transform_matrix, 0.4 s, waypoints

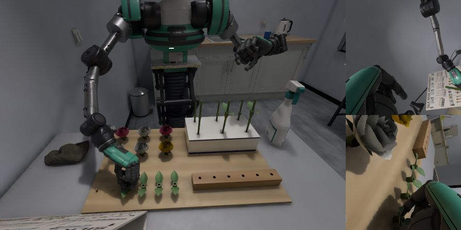R 642 -224 809, 52 -8 -85, 15 99 0, 3, tips 15 33 124, 16 60 126, 7 43 74, -10 40 66, -22 39 59. L 415 198 1107, 73 -52 -45, 25 81 -53, 10, tips 15 -29 124, 15 -65 125, 6 -43 74, -10 -40 66, -22 -39 59. Base. Camera 961 -97 1272, -84 6 -54, 9 100 -3
right matrix: -0.839 0.149 0.523 0.642 0.128 0.989 -0.076 -0.224 -0.529 0.003 -0.849 0.809; gripper: 0.003; thumb: 0.015 0.033 0.124; index: 0.016 0.060 0.126; middle: 0.007 0.043 0.074; ring: -0.010 0.040 0.066; little: -0.022 0.039 0.059
left matrix: -0.640 0.250 0.726 0.415 -0.275 0.808 -0.521 0.198 -0.717 -0.534 -0.448 1.107; gripper: 0.010; thumb: 0.015 -0.029 0.124; index: 0.015 -0.065 0.125; middle: 0.006 -0.043 0.074; ring: -0.010 -0.040 0.066; little: -0.022 -0.039 0.059
base: 0.000 0.000 0.000

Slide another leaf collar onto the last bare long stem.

right matrix: -0.839 0.149 0.523 0.642 0.127 0.989 -0.076 -0.224 -0.529 0.003 -0.849 0.813; gripper: 0.000; thumb: 0.016 0.042 0.121; index: 0.018 0.048 0.122; middle: 0.007 0.043 0.071; ring: -0.010 0.040 0.063; little: -0.021 0.039 0.056
left matrix: -0.640 0.250 0.726 0.415 -0.276 0.808 -0.521 0.198 -0.717 -0.534 -0.449 1.107; little: -0.021 -0.040 0.058
